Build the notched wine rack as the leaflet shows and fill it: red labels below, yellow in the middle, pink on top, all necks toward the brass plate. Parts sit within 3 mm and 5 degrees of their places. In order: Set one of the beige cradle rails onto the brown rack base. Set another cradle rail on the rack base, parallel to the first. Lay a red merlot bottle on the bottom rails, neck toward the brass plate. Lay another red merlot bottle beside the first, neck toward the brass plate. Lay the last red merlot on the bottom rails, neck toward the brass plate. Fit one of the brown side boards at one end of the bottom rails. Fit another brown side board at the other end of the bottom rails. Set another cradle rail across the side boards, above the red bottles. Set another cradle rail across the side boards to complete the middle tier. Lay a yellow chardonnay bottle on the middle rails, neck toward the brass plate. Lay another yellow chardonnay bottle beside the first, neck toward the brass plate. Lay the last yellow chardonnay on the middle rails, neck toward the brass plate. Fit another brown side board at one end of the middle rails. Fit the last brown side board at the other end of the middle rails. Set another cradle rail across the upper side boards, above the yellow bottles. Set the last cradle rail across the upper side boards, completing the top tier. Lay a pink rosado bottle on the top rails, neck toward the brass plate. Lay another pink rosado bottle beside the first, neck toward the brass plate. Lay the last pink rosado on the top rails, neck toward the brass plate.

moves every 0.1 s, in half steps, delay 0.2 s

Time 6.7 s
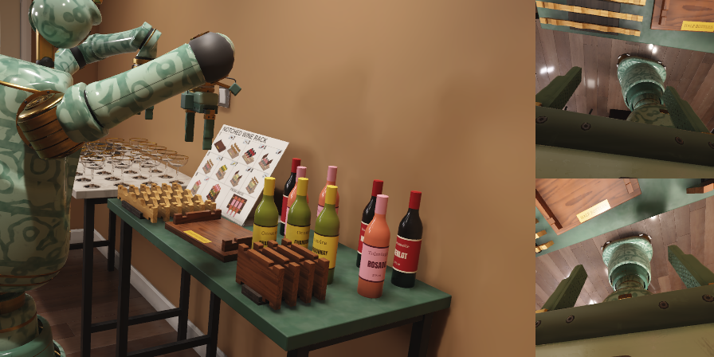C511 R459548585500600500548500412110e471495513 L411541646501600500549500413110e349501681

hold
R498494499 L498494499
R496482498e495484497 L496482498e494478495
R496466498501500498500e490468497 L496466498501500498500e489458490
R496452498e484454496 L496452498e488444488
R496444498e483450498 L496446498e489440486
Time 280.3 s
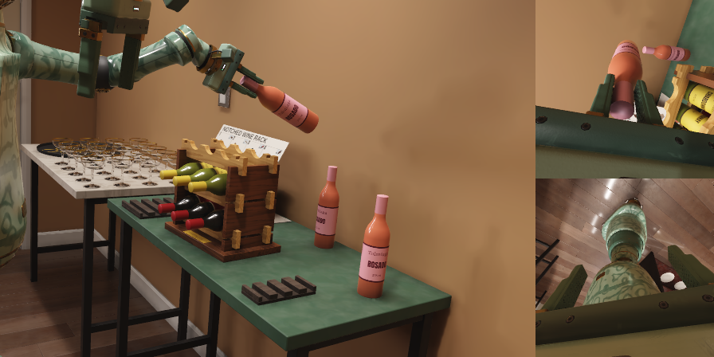C511 R444510443487599509484507402110e436480371 L492513595583534544471594482028e388516611

L430568483519484471500
L430566483519482471500
L438560485516484477500
L449552486514488480500
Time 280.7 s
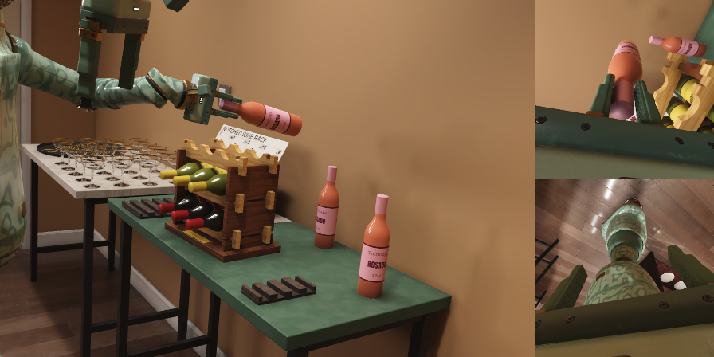C511 R444510443487599509484507402110e436480371 L479527592582511556492599492028e380530611

L461540489512492484500
L470532492511494487500
L482520496509496491500
L492512498e499504497
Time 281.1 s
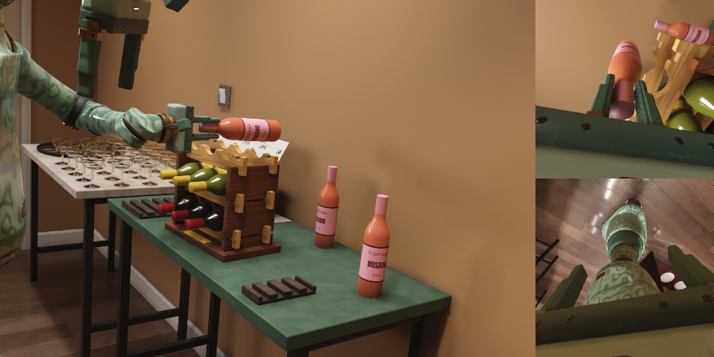C511 R444510443487599509484507402110e436480371 L469538590578498563504600499028e376540608

L496502498504498496500e502498501
hold
L498494499
hold
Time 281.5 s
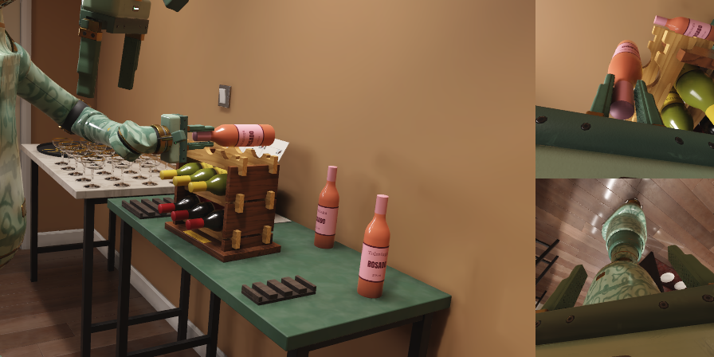C511 R444510443487599509484506402110e436480371 L468541590576496564505600500028e376540607

hold
L498496499504500497500
L498502499
L497508496501502498500
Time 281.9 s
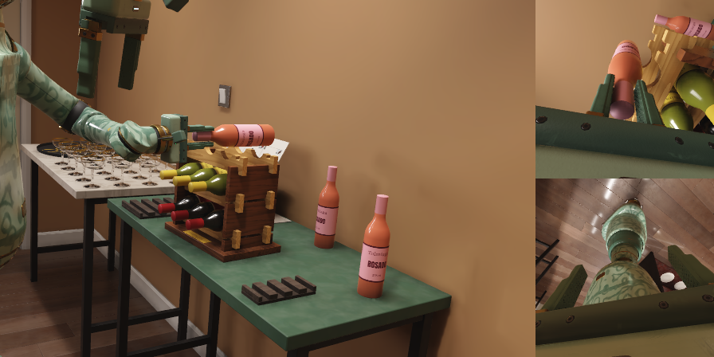C511 R444510443487599509484506402110e436480371 L468542590576496565505600500028e376540607

L497512496
L497512496
L498512499504500497500
L498512499
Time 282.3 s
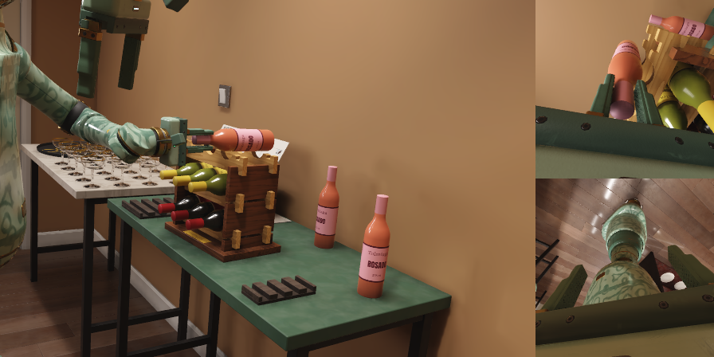C511 R444510443487599509484506402110e436480371 L467545589577498564504600499028e376541607

L498510499
L498510499
L498508499505500494500
L498506499
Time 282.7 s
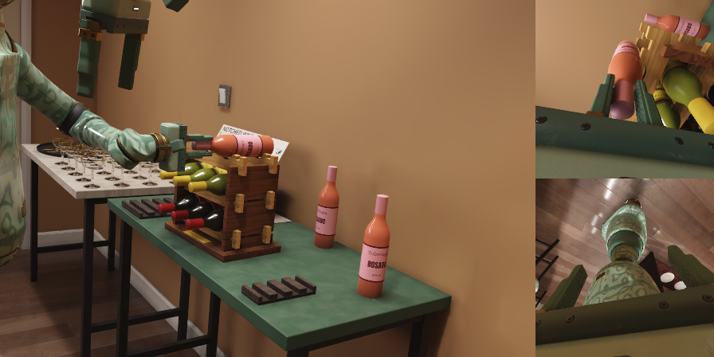C511 R444510443487599509484506402110e436480371 L467548589577499564503600498028e375542606

hold
L498500499501500498500
hold
hold
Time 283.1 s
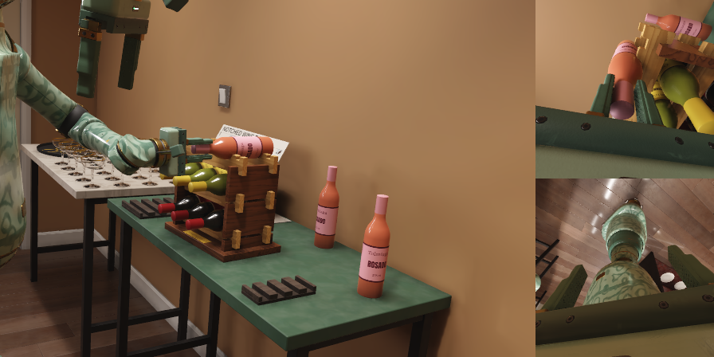C511 R444510443487599509484507402110e436480371 L467550589577496564505600500028e375543606

L498500499499500502530
hold
hold
hold
L497500496
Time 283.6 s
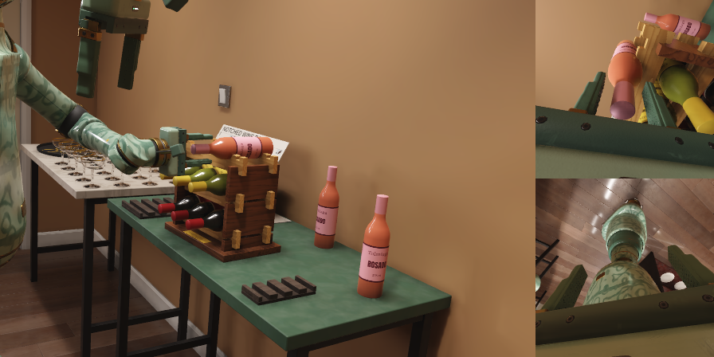C511 R444510443487599509484507402110e436480371 L467550589577497564504600499058e375543606

L491500491
L478500482
L465500472
L456500472499500502500e484512496
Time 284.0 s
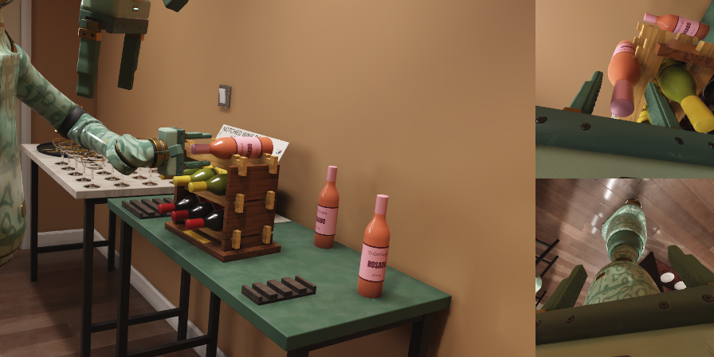C511 R444510443487599509484507402110e436480371 L465550587577497564504600499058e374544605

L453498479496500504500e480508504
L458494504491498509500e472496515
L467490535487498513500e464478527
L480486568482496518500e459450542
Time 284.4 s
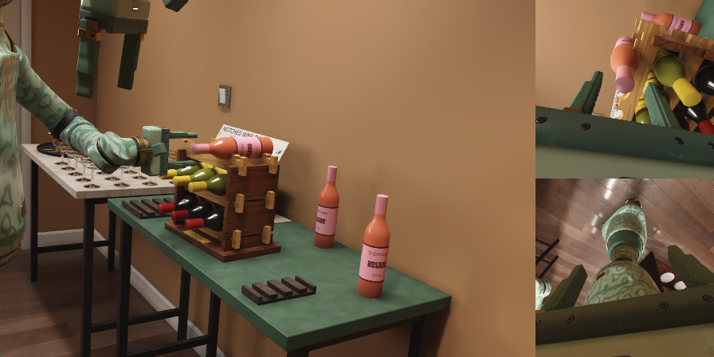C511 R444510443487599509484507402110e436480371 L456550584577502564501600496058e370546606

L488484592478496522500
L493482604477496524500
L492480606475496523500
L492480606475496523497
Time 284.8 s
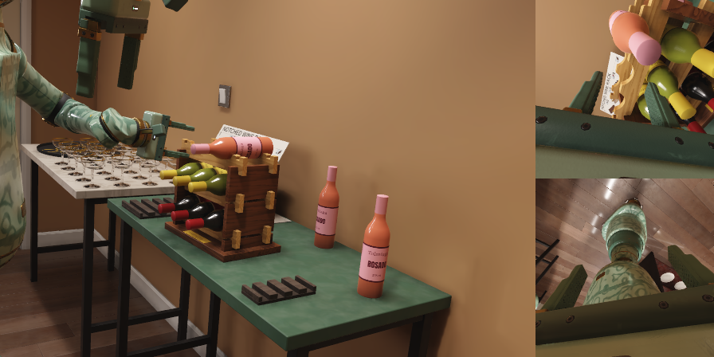C511 R444510443487599509484507402110e436480371 L453547601574522564486597482058e360533615

L492480606474496525500
L491480603474496525500
L491480603473496522500
L490480602473496522500
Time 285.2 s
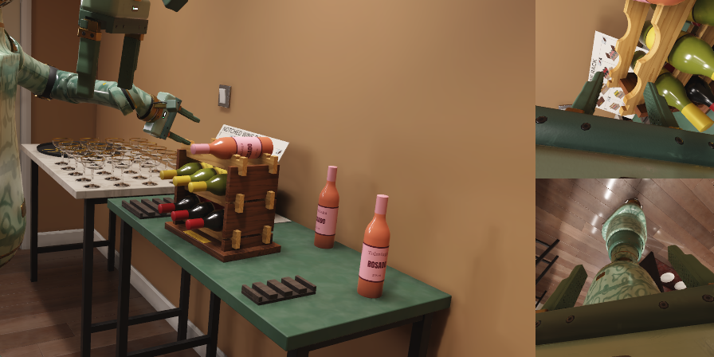C511 R444510443487599509484507402110e436480371 L452543622566546559470589465055e350518621

L491478600473498522500
L490478591477498520500
L492482579479498516500
L494488557484500514500
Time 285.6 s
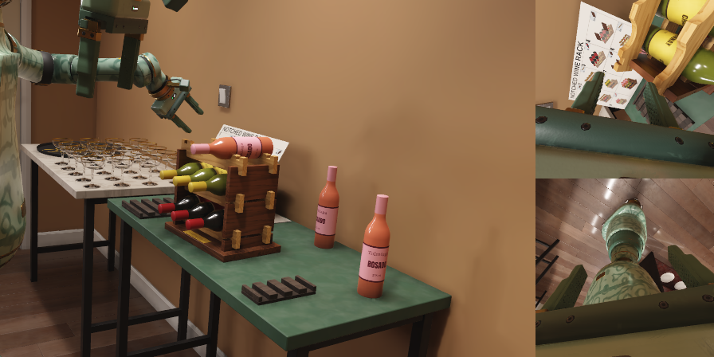C511 R444510443487599509484507402110e436480371 L451539641558563551459577451055e348512622

L497492538488500510500
L496496521
hold
hold
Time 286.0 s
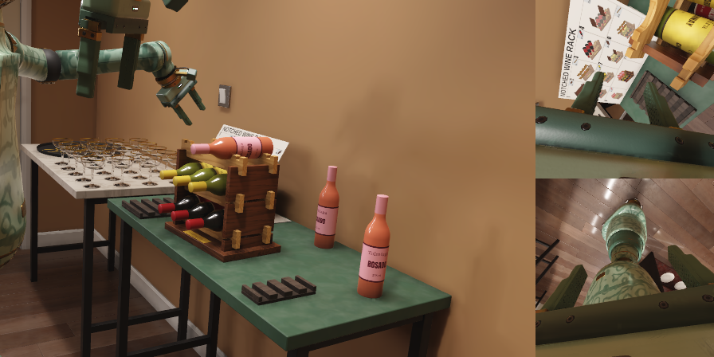C511 R444510443487599509484507402110e436480371 L450536652552573544453567443055e351510622

hold
L500500500
B501500499
B503500496
B507501491
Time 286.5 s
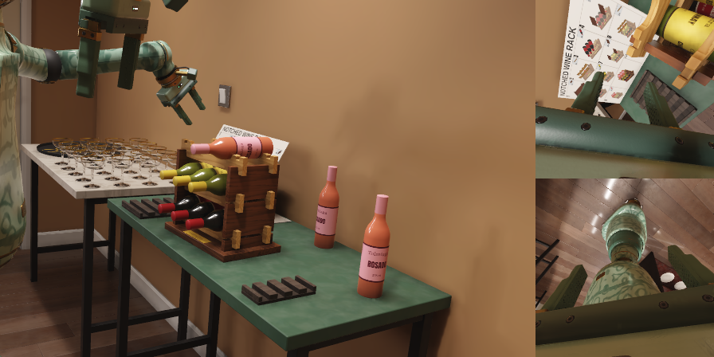C511 R444510443487599509484507402110e436480371 L450536652552573544453568443055e351510622

B511501485
B515501480
B518501476
B521501472
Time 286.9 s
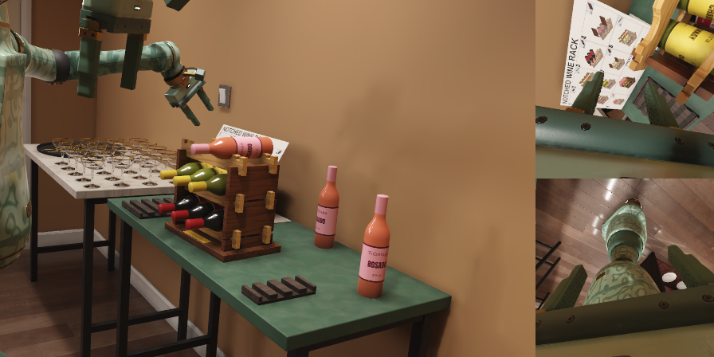C511 R446510441487599509480507402110e435480370 L460537650553573542451568445055e360510624

B523501468
B526501465
B528502462
B530502460
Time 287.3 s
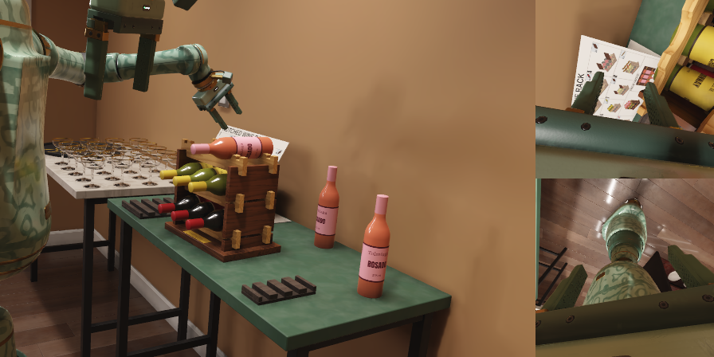C511 R451510437488599510471507404110e433480366 L484536644557573537446568449055e381510627

B531501458
B531501457
B531501457
B531502458
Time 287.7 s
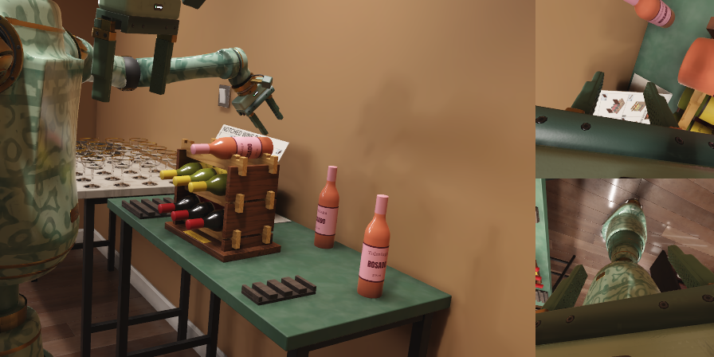C511 R457510430489599512460507409110e431480363 L514537632561573530441567456055e410510627

B531502459
B530502460
B528501462
B526501465
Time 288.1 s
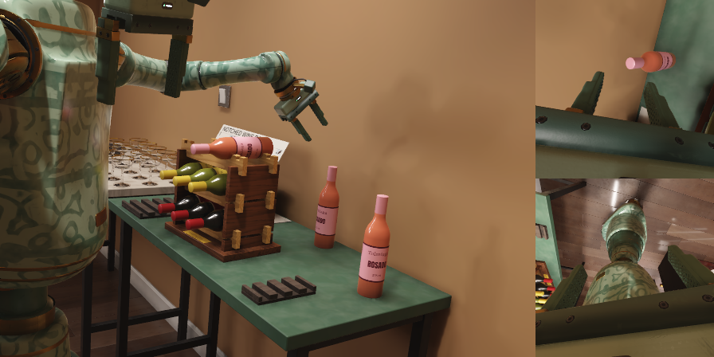C511 R462510423491599513449506414110e428480359 L543537617564573523436567464055e439510624

B523501468
B520501472
B517501477
B514501481
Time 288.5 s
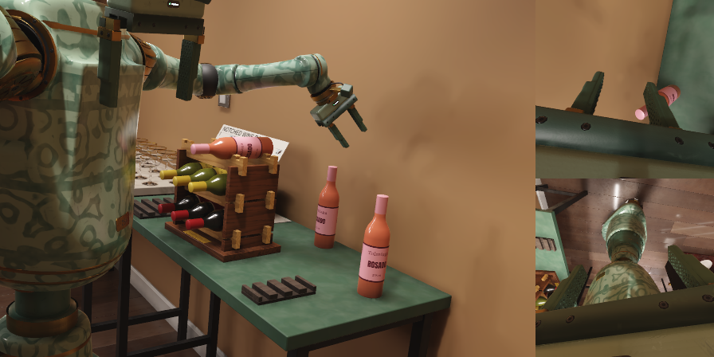C511 R465510417492599514441507419110e425480357 L564537602566573517433567470055e462510619

B511501486
B507501491
hold
L497498501
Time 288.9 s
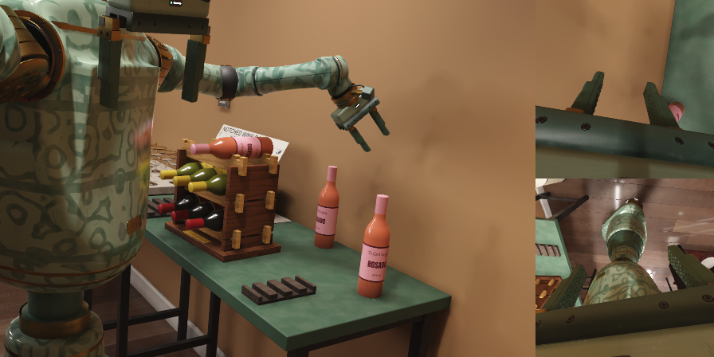C511 R466510414493599514438507422110e424480356 L573537595567573514431567473055e472510617

hold
hold
hold
hold
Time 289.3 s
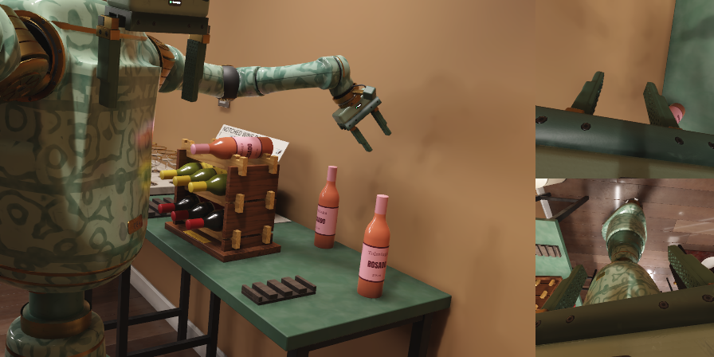C511 R466510414493599514438507422110e424480356 L573536595567573514431568473055e472510617

hold
L495502506499498502500
L489506517497498505500
L480514532496494512500
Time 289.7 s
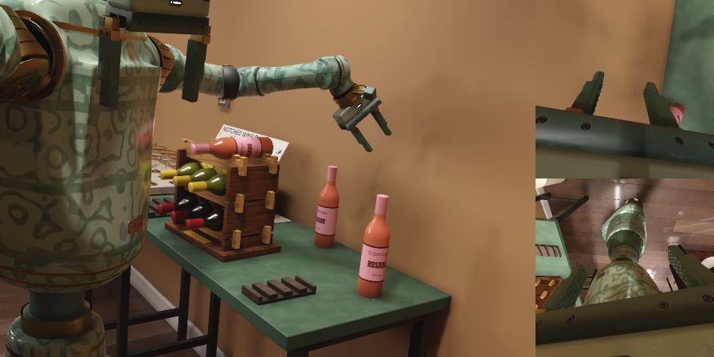C511 R466510414493599514438507422110e424480356 L573537595566574514431567472055e472510617

L471522546494492517500
L461530561493490523500
L454534571489488526500
L451536576488486528500
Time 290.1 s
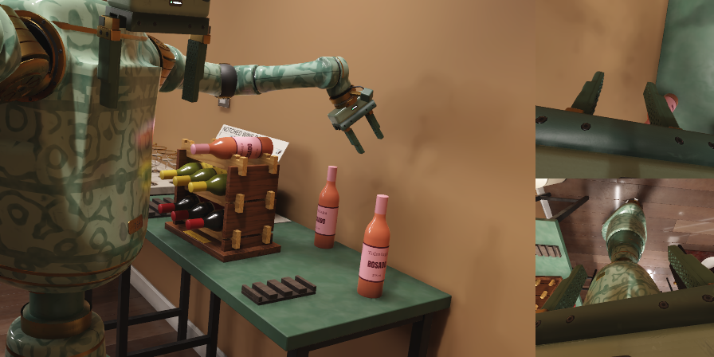C511 R466510414493599514438507422110e424480356 L568541604557581514426558467055e469509619

L449536575488486530500
L449534575488486530500
L450534574487484527500
L457530564487484527500
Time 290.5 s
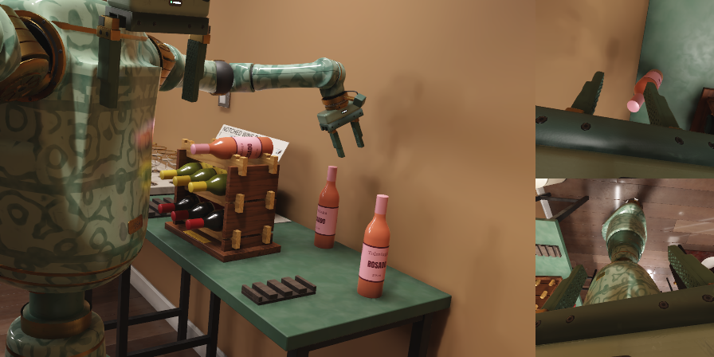C511 R466510414493599514438507422110e424480356 L558549620538592511419538455055e465507620

L466524550487486527500
L480518528488486528500
L491512509488486528500
L500504496490486524500
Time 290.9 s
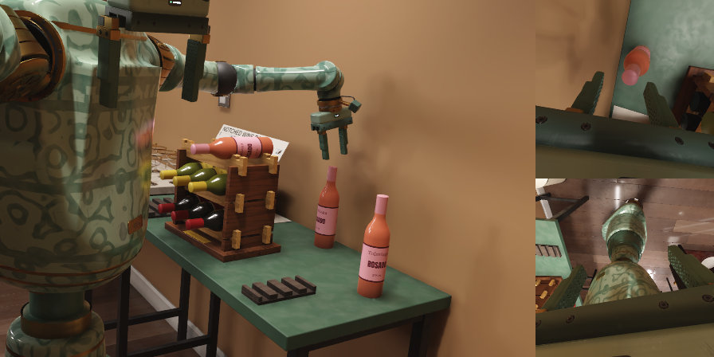C511 R466510414493599514438507422110e424480356 L551554631518598504419518443055e469509618

L504498488494488521500
L504498488497492514500
L502498492498496508500
L501498498
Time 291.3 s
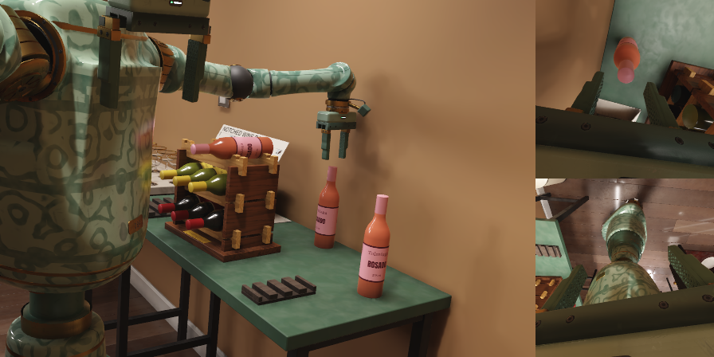C511 R466510414493599514438507422110e424480356 L551555629503600499423502437055e480510611

L501498498499500502500
hold
hold
L499510502
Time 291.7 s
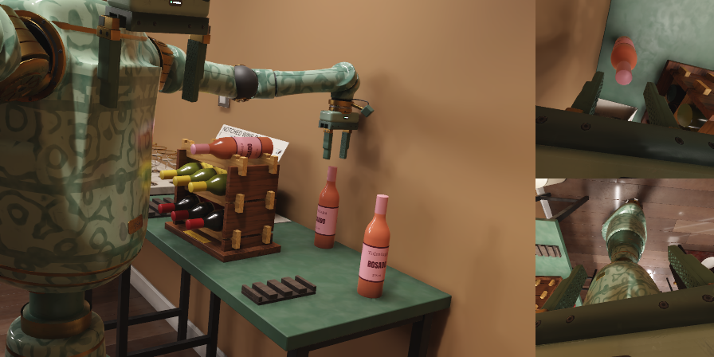C511 R466510414493599514438507422110e424480356 L551555629501600499423500436055e482509610

L499522502
L500540500
L500554500
L500562500
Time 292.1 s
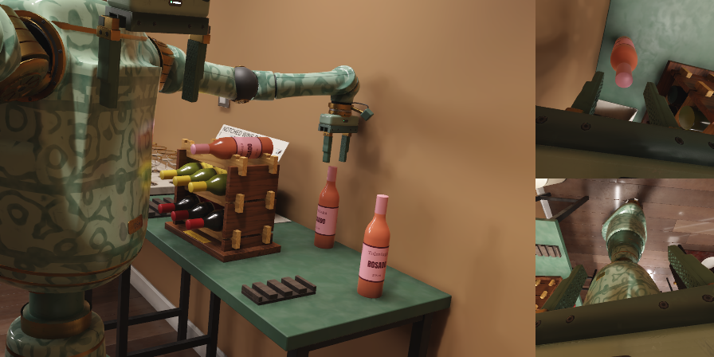C511 R466510414493599514438507422110e424480356 L552560629501600499423500436055e481511610

L500560500
L500546500
L500530500
L497514501
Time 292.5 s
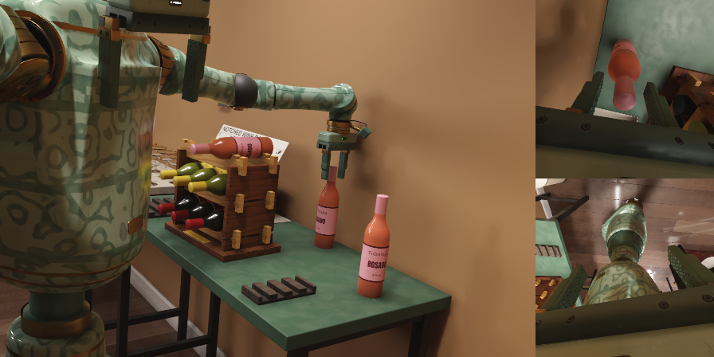C511 R466510414493599514438507422110e424480356 L552572629501600498423500436055e482516609

hold
hold
L500498500500500500460
L500498500500500500460
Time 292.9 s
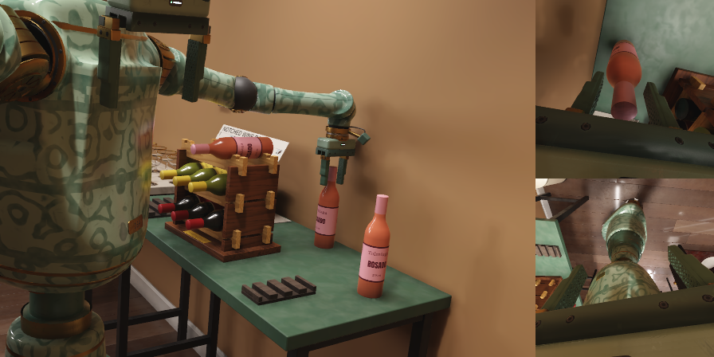C511 R466510414493599514438507422110e424480356 L552574629501600499423500436055e481516609

L500498500500500500460
L500498500500500500490
L500498500500500500490
L500498500500500500490
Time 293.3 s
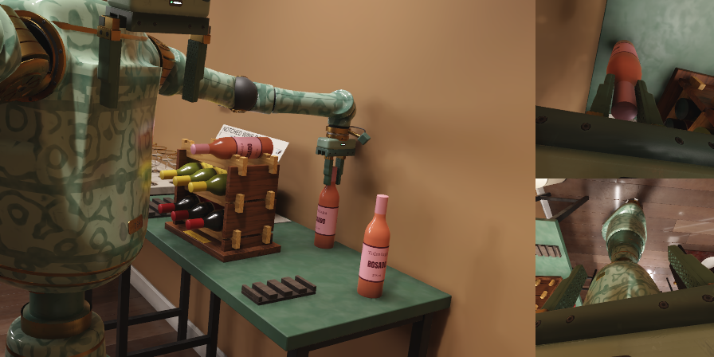C511 R466510414493599514438507422110e424480356 L552574629501600498423500436028e482516609

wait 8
L499484497
L501468498
L500440500
L500414500
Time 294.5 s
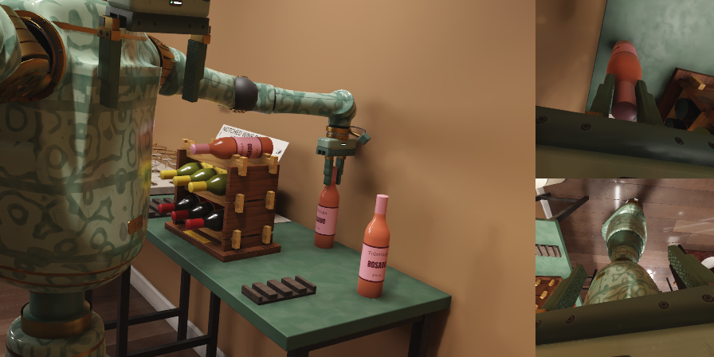C511 R466510415493599514438506422110e424480356 L552572628501600498423500436028e482515609

L498402499
L500406500
L500428500
L501452498
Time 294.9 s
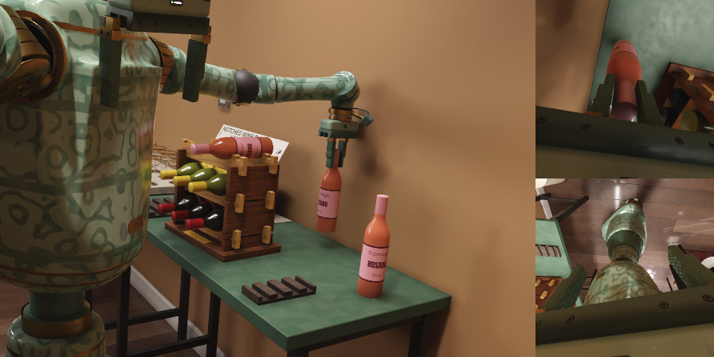C511 R466510414493599514438506422110e424480356 L552556629500600498423499436028e482509610

L501474498
hold
L498494499
hold
